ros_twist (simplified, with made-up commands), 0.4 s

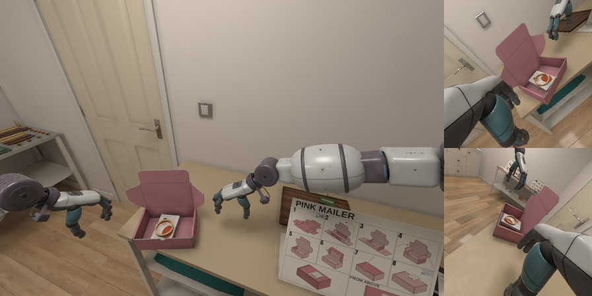R 633 -118 935, 0 1 -100, 39 92 1, 94, tips 22 1 153, 30 115 155, 6 115 154. L 609 384 985, -8 4 -100, -82 57 9, 62, tips 21 -17 154, 30 -99 155, 6 -99 155. Base. Camera 153 -12 1542, 85 -11 -52, -13 -99 0

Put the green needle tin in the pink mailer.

right_twist: {linear: {x: 0.172, y: -0.146, z: 0.000}, angular: {x: 0.01, y: -0.02, z: -0.09}}
right_gripper: {position: 0.094}
right_thumb: {thumb_x: 0.000, thumb_y: 0.000, thumb_z: 0.000}
right_index: {index_x: 0.000, index_y: 0.000, index_z: 0.000}
right_middle: {middle_x: 0.000, middle_y: 0.000, middle_z: 0.000}
left_twist: {linear: {x: 0.000, y: 0.000, z: 0.000}, angular: {x: 0.00, y: 0.00, z: 0.00}}
left_gripper: {position: 0.063}
left_thumb: {thumb_x: 0.000, thumb_y: 0.000, thumb_z: 0.000}
left_index: {index_x: 0.000, index_y: 0.000, index_z: 0.000}
left_middle: {middle_x: 0.000, middle_y: 0.000, middle_z: 0.000}
cmd_vel: {linear: {x: 0.000, y: 0.000}, angular: {z: 0.000}}
